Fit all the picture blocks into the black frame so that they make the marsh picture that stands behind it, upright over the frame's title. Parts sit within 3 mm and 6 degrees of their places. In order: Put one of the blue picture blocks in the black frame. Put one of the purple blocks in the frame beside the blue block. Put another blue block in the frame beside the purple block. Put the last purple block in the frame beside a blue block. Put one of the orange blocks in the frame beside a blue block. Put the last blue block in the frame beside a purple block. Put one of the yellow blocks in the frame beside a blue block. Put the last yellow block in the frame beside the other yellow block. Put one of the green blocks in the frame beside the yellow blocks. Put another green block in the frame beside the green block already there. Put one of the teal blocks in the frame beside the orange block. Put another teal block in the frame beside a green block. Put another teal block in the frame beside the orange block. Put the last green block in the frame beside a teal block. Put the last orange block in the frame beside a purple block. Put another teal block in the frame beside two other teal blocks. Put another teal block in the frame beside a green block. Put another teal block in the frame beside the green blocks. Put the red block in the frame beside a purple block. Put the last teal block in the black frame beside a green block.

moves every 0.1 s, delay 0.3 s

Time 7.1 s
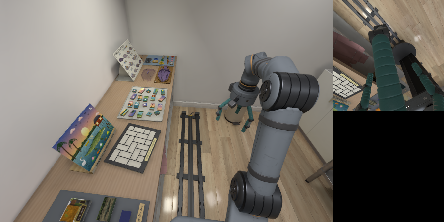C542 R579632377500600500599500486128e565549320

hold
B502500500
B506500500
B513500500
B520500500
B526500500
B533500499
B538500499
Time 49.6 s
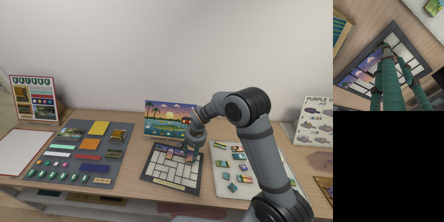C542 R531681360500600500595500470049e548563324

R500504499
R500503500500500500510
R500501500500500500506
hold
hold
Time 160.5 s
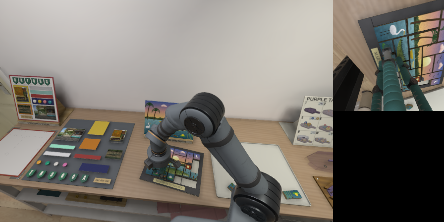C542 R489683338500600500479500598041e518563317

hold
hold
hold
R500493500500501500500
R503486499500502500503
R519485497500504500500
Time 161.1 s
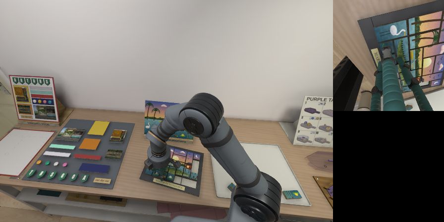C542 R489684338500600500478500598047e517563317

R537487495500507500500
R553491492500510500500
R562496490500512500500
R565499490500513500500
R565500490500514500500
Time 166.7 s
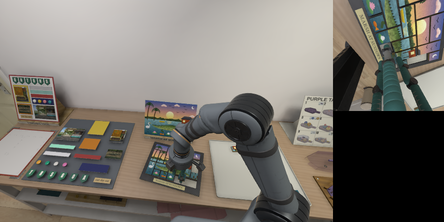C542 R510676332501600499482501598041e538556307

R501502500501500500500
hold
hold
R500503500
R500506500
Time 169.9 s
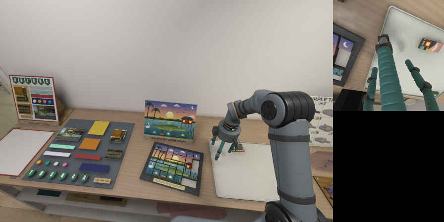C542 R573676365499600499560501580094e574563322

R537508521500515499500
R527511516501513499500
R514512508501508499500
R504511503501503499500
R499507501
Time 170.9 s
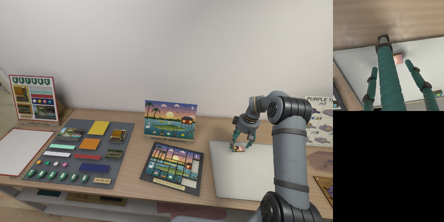C542 R604683380500600500587500549094e590576333

R501508501
R500505500
hold
R500501500
R500501500500500500487
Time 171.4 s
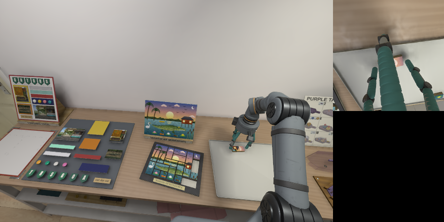C542 R604685380500600500587500549094e590578334

R500500500
hold
hold
hold
hold
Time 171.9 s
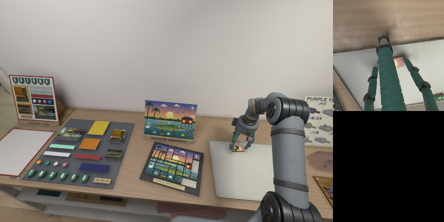C542 R604686380500600500587500549086e590578334

R500493500
R498485499500499500500
R489477495500493500500
R478473490500486500500
R461478483500481500500
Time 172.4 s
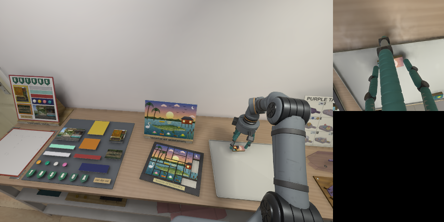C542 R604684380500600500587500549084e590577333

R448487477499478500500
R442495474499475500500
R441498474499473501500e472489484
R441500474499472501500
R441500473499471501500
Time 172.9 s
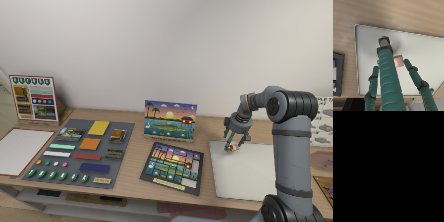C542 R582674371501600501563499577084e577563324

R440500474499472500500
R441501475499472500500
R445503476499474501500
R450505479499476501500
R461510483499479501500
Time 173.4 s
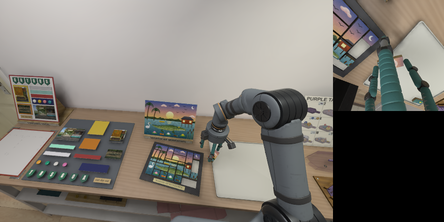C542 R552673359501600501520499598084e564559318

R472514487499482500500
R485515494499489501500
R495512498500496501500
R500507500500499501500
hold
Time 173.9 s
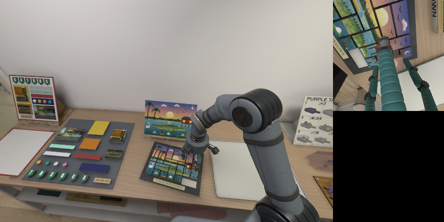C542 R530678350501600500480500598084e549559317

hold
R500500500
R500501500
R500504500
R500507500
R500507500
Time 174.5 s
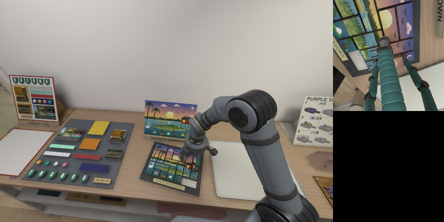C542 R530681350500600500479500598084e548561318

R500505500
R500503500
R500503500500500500510
R500502500500500500506
hold
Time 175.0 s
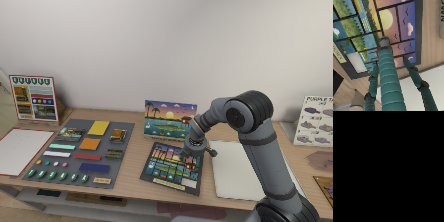C542 R530684350500600500479500598084e547563319

hold
hold
hold
R500493500
R503486499500502500503
R516483494500509500500
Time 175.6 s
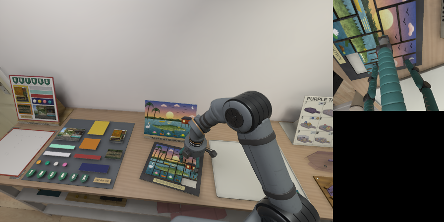C542 R530685350500600500479500598091e547563320

R531484489500517500500
R545489484500522500500
R554495479500525500500
R559498477500528500500e537492478
R560499478500531499500e536494477
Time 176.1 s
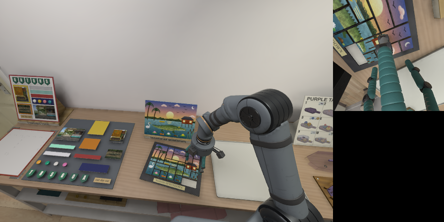C542 R539677347500600500496500600094e553558314

R560500478499533499500e535497479
R560500477499534500500
R560500477499535500500
R559500478500536499500
R560500478500536499500
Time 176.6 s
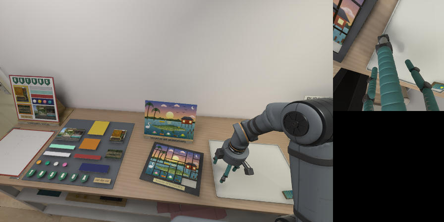C542 R571677334499600500551500586094e572554302

R560500478500536499500
R560500478499536499500
R559500478499535499500
R560500479500533499500
R560501478500531498500
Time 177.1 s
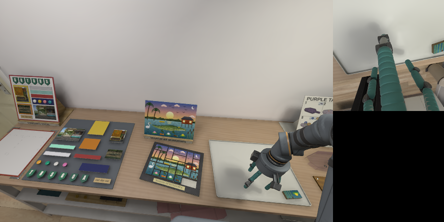C542 R602677321499600500594501535094e590553291

R556502480499529498500e527510485
R550504482499527499500
R541507486500524499500
R531510490500520499500
R516512495500512499500
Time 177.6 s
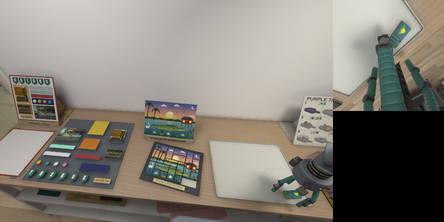C542 R633677308499600500597501477094e607557282

R505511499500505499500
R500507500
hold
hold
hold
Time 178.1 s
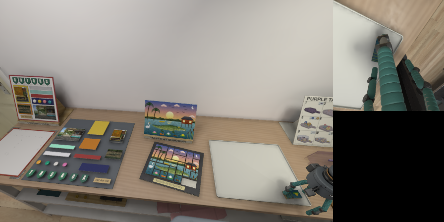C542 R644683304499600500588501452094e616562280

R500505500
R500509500500501500500
R500508500
R500505500
hold
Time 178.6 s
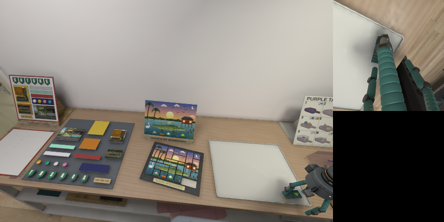C542 R644684304500600500588500452094e617563280

hold
hold
R500500500500500499488
hold
R500500500500500500500
hold
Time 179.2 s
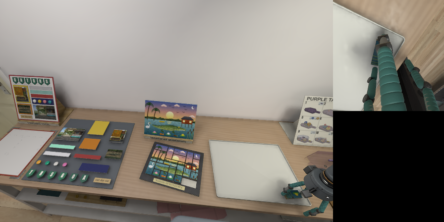C542 R644686303500600500588500452094e618564281

hold
hold
R500500500500500500496
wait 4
R500493500
R498485501500498500500
R488477503500490500500
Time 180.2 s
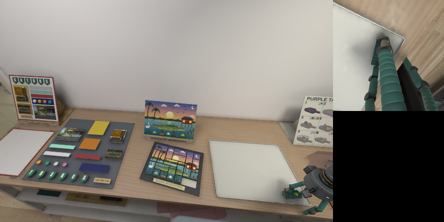C542 R644686304500600500588500452084e618564281

R475473505500480500500
R458478509499473500500
R444487512499469501500
R439495514499466501500
R437499514500462501500
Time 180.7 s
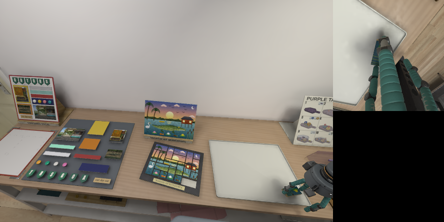C542 R639677305501600501594499465084e611558279

R436500513500459501500
R436500513499457502500e469495509
R436500514499456502500
R436501514500455502500
R436501515500455501500
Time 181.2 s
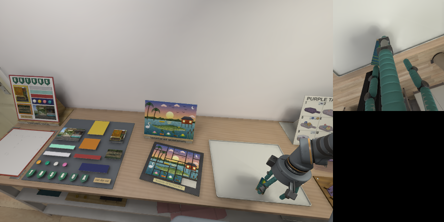C542 R607673313502600500595498531084e592550283

R436501515499455501500
R436500514499455501500
R436500514500456502500
R436500514500458502500
R437501515500460501500
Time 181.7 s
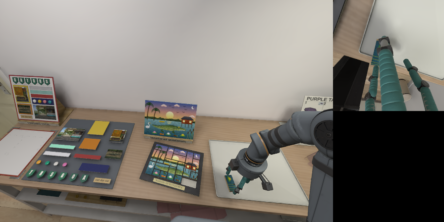C542 R573673321501600500541500591084e575549291

R439503514500463501500e465508517
R446506512500466501500e468510515
R457510509500470501500
R469514508500475501500
R483515505500484501500
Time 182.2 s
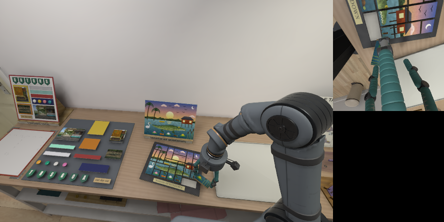C542 R540674330501600500465500594084e556551301

R494513502500493501500
R500507500
hold
hold
R500500500500500500500
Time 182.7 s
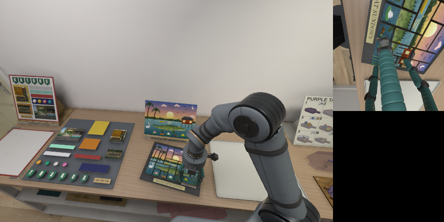C542 R526681333500600500432501574084e545557308

hold
R500503500
R500506500
R500507500
R500505500
R501504500
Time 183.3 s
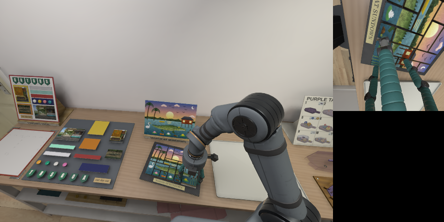C542 R526682333500600500432500574084e544557309

R500502500500500500510
R500501500500500500506
hold
hold
hold
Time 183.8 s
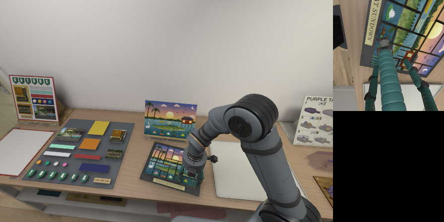C542 R526684333500600500432500574085e543559310

hold
hold
hold
hold
R500495500
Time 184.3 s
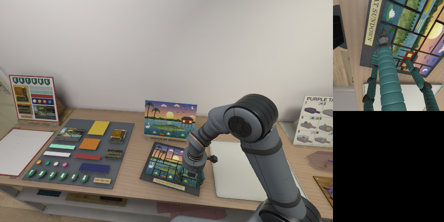C542 R526684333500600500432500574091e543559310

R500488500500500500510
R500477500
R500467501
R498457502
R497451505
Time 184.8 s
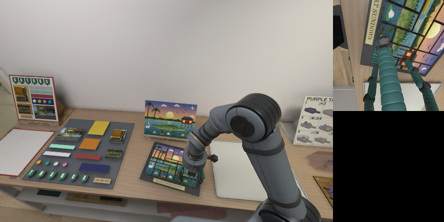C542 R526682333500600500432500574091e545557309

R493454511
R490463516
R486479520
R485493522
R489500517
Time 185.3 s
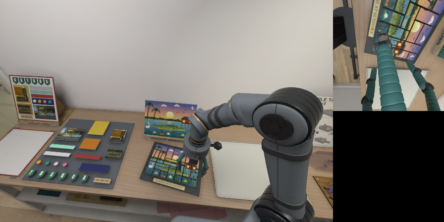C542 R524660336499600500432499573101e552548300

R493501511
R497500505
hold
hold
hold
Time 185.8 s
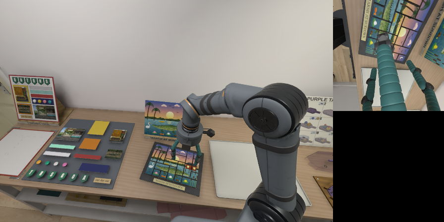C542 R519654345500600499432501574101e549549305

hold
hold
hold
hold
hold
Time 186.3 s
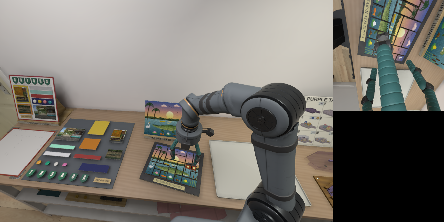C542 R519654345500600500432500573101e549549306

hold
hold
hold
hold
hold
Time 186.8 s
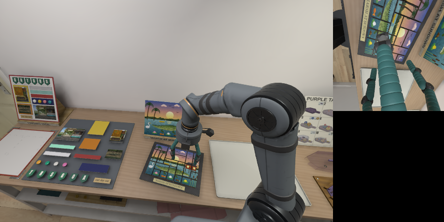C542 R519654345500600500432500573101e549549306

done
